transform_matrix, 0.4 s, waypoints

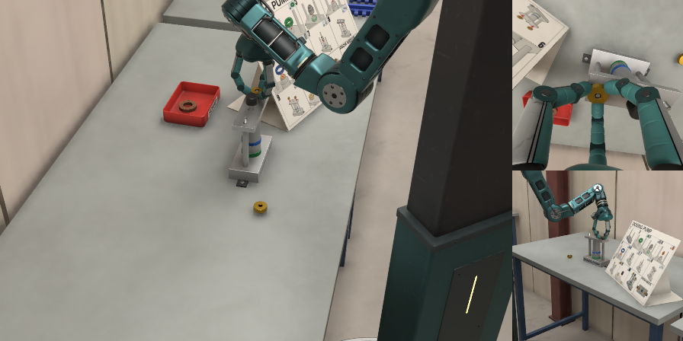R 448 138 166, 0 0 -100, -56 83 0, 22, tips 0 -18 151, 16 9 152, -18 11 152. Base. Camera -857 786 1075, 71 -35 -62, -44 -90 1
matrix: -0.829 -0.559 0.000 0.448 -0.559 0.829 0.001 0.138 0.000 0.001 -1.000 0.166; gripper: 0.022; thumb: 0.000 -0.018 0.151; index: 0.016 0.009 0.152; middle: -0.018 0.011 0.152
base: 0.000 0.000 0.000

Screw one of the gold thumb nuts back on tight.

matrix: -0.837 -0.547 0.001 0.449 -0.547 0.837 0.000 0.139 -0.001 0.000 -1.000 0.167; gripper: 0.023; thumb: 0.000 -0.019 0.151; index: 0.017 0.010 0.152; middle: -0.020 0.011 0.152
